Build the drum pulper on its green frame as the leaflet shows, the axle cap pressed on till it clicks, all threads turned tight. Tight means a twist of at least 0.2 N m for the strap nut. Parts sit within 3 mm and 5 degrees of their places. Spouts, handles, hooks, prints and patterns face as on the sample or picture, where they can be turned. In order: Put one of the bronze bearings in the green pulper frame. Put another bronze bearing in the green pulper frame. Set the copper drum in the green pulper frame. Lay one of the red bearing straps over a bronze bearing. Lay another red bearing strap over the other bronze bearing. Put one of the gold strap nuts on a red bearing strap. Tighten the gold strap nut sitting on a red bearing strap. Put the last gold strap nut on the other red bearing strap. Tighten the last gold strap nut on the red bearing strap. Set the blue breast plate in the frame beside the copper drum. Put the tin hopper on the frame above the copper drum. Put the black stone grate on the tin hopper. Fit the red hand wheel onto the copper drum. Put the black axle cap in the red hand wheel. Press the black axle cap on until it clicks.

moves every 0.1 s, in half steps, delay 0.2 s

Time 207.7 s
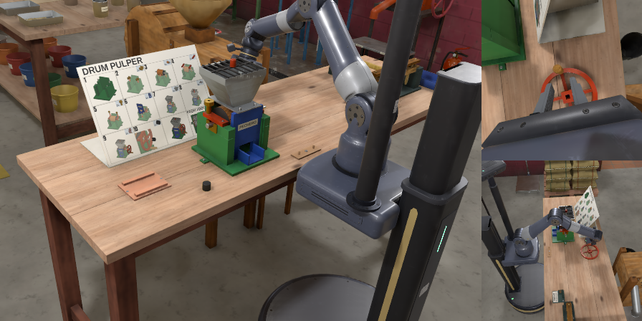C531 R510674657473591467423500564034e566579614

R506542499502498502500
R504544502
R502540500
R502538500
R500536500
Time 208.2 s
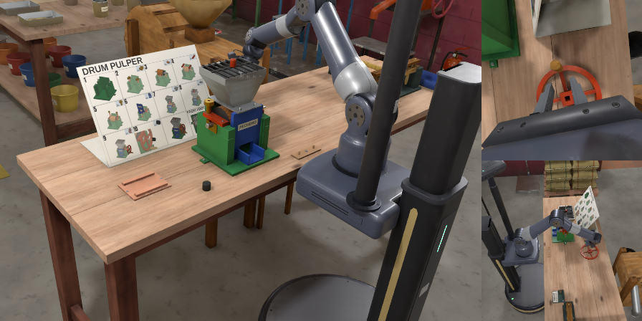C531 R511683657473591468423499563034e564583617

R500534500
R500530500
R502524500
R502514498
R500506498
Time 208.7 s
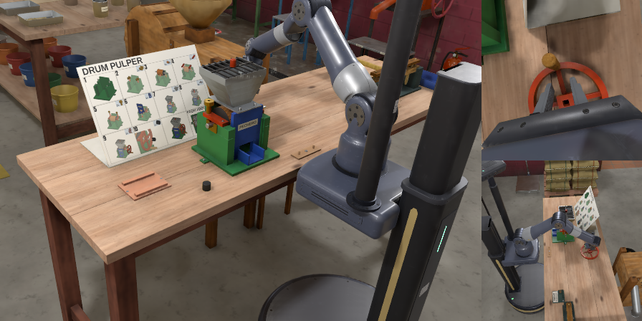C531 R511692657473591468423499563034e563587620

hold
R500502500500500500466
hold
hold
hold
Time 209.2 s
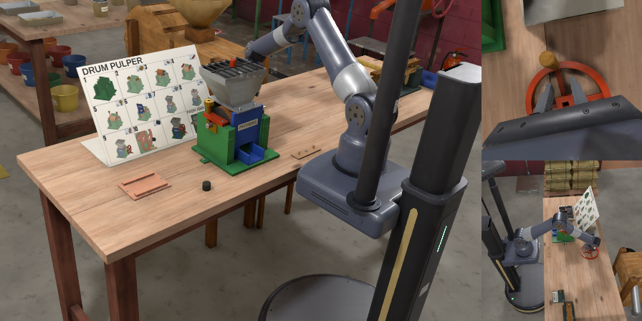C531 R510693657473591468423499563028e562588620

hold
hold
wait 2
R502488500
R502472500
R506450497496508498500
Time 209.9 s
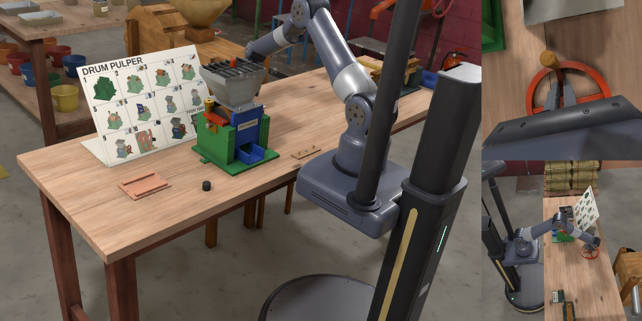C531 R511693657473591468423499563010e563587620

R509436493492518497500
R517438488485532493500
R520452484479544490500
R522466484475550488500
R522476484475550488500
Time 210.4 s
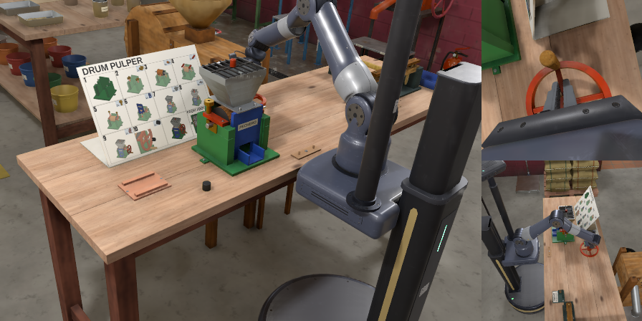C531 R513680655470589465436508576010e568579615

R524480483473550489500
R524482483473548487500
R524484483471546487500
R524486481470548485500
R526490481468546485500
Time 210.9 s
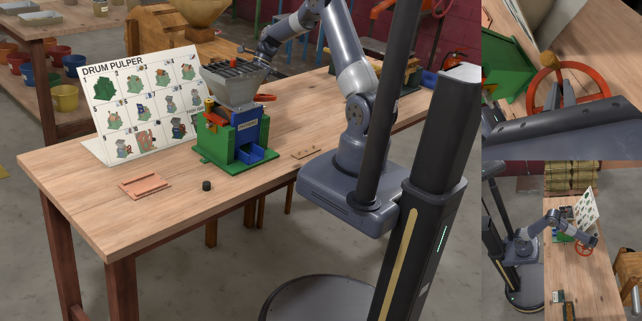C531 R519674651462583459480535591010e574574614

R526490479468546485500
R526492481466546483500
R526492479466544483500
R526494481466542483500
R526494481464542482500
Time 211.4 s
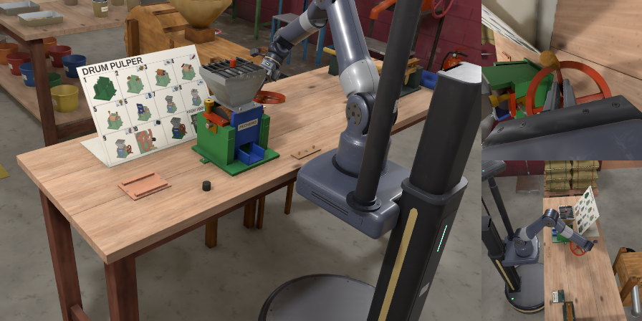C531 R526671646454576454525561575010e579572613

R526496479462542482500
R526496479462540482500
R526498479462540480500
R526498479460538480500
R526498479460536480500
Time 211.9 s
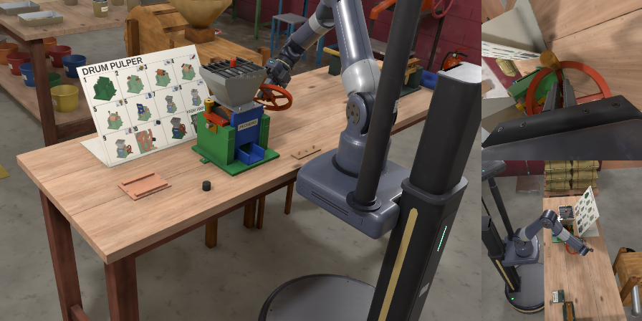C531 R532670641447569450556572540010e583570613

R524500479460536480500
R524502477458536478500
R524502477458534478500
R524502475458534478500
R522504476456532478500
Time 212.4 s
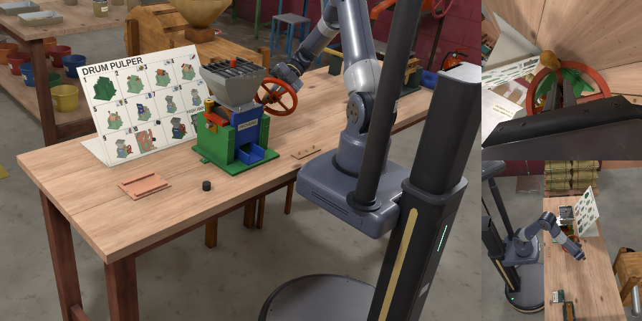C531 R539670635441559445577562484010e588571615

R520504476456530478500
R519506472455530476500
R515506466455528476500
R510506463456526478500
R498506458462522482500
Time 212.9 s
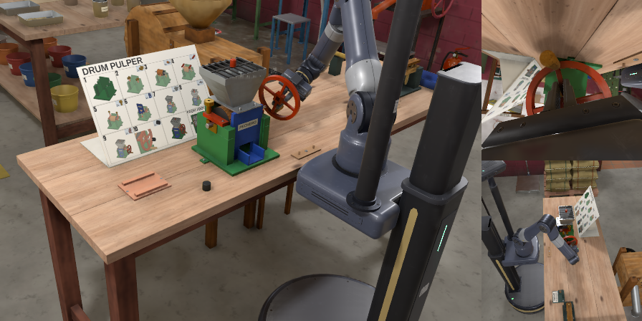C531 R544671629436550442576533444010e591572617

R485508453470516485500
R480504462483508492500
R484502478494504497500
R491500491
hold
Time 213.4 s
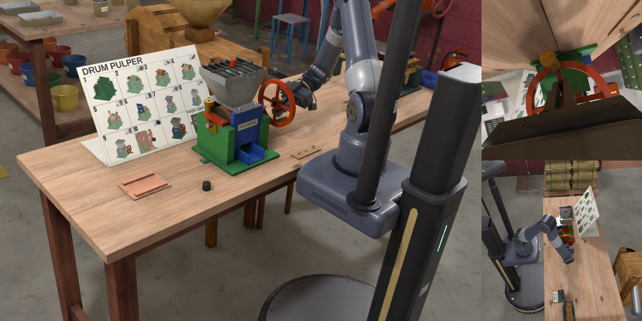C531 R542673617432542440567500426010e590572617

hold
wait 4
R498500498
R494500497500500502500
R487500493502500504500
R483502494502502504500
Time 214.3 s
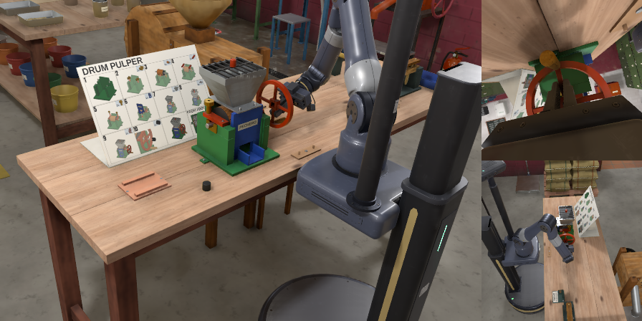C531 R541673616432542440566500425010e589572617

R481502492505502506500
R481502492
R483500492502500504500
R487500491
R487500489
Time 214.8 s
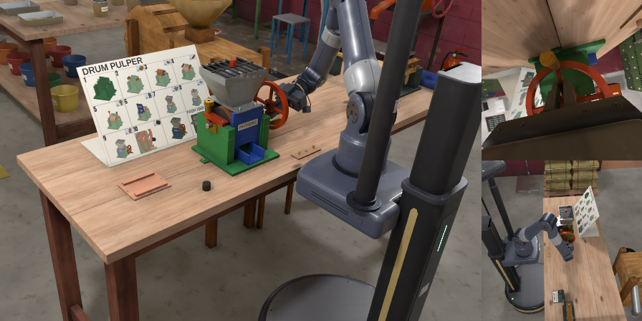C531 R537674615430542442566505425010e587572616

R487500489
R489500489
R489500487
R487500487
R487498489
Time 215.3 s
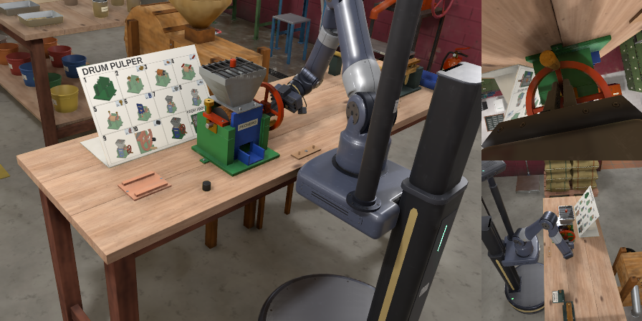C531 R533674611430542442566505425010e584571615

R489498489
R489500489
R491500491
R495500494
hold
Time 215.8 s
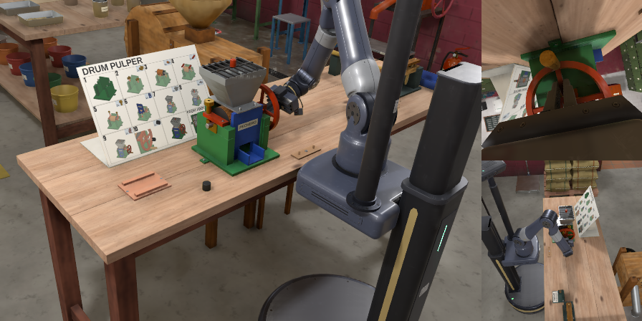C531 R529674609430542442566505425010e582571613

hold
hold
R498502498500500500519
hold
hold
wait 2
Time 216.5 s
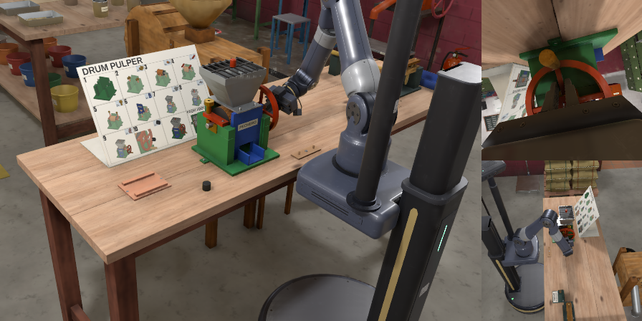C531 R528674608430542442566506425024e581571613

hold
hold
hold
hold
R511496507
R522490514500500500518
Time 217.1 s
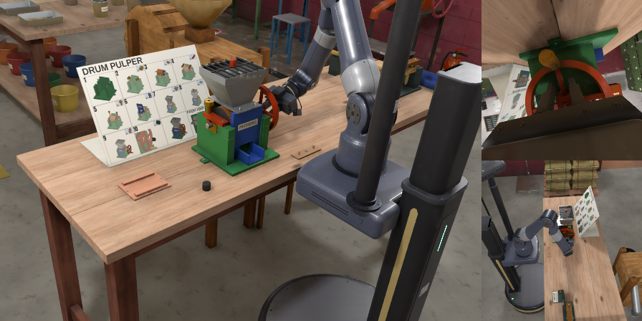C531 R529674608430542442566505425029e581571613

R530484523
R535478527
R534460523502500500500
R533442513504498500500
R538424498508494499500
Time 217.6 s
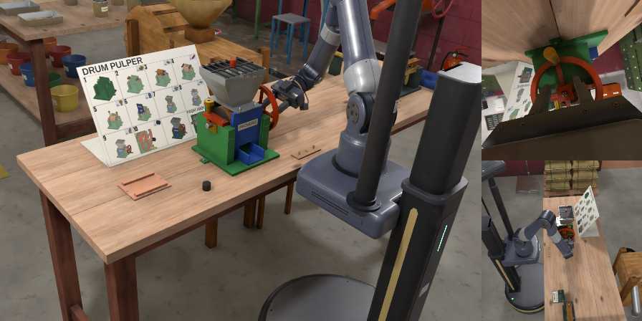C531 R536667614430542442566506425047e588567611

R542416482512490497500
R538418458518484496500
R532426438524478498500
R520438422528472497500
R509450413528470495500
